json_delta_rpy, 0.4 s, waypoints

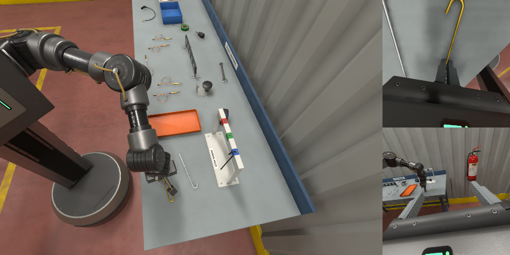R 431 -385 348, 68 73 -9, 74 -67 7, 110. L 591 233 13, -12 8 -99, -58 -81 0, 4. Camera 797 94 766, -27 46 -85, 83 56 4

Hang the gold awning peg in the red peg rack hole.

{"right": {"position": {"x": -0.3, "y": 0.1, "z": 0.3}}, "left": {"position": {"x": -0.4, "y": 1.3, "z": 20.9}, "rotation": {"roll": 0.2, "pitch": 0.1, "yaw": -0.1}, "grip": 0.00}}
